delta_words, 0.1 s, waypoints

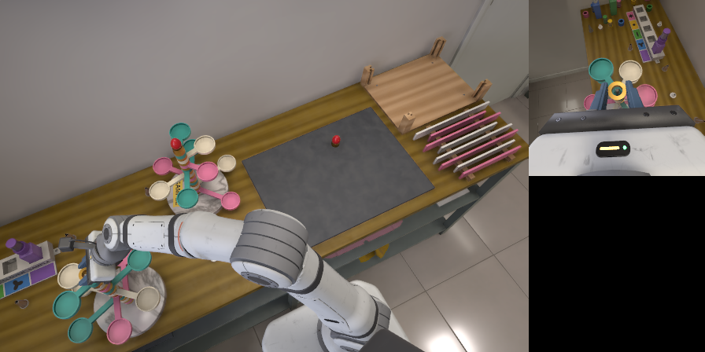R -474 866 224, -68 71 -19, -28 -1 96, 31. Base. Camera 1193, -4 87 48, 100 5 0

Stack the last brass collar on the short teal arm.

R left 1 down 2 near 1 close 4 B500500500
